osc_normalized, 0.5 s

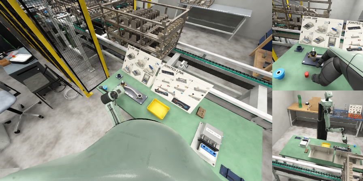R 561 260 946, 31 37 -88, 77 -64 0, 15, tips 20 32 149, 20 80 150, 8 52 90, -13 48 80. Base. Camera 101 10 1674, 57 8 -82, 14 -99 0

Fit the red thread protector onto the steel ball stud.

[0.152, 0.147, -0.263, 0.000, 0.000, 0.000, 0.74, 0.000, 0.000, 0.000, 0.000, 0.000, 0.000, 0.000, 0.000, 0.000, 0.000, 0.000, 0.000, 0.000, 0.000, 0.000]
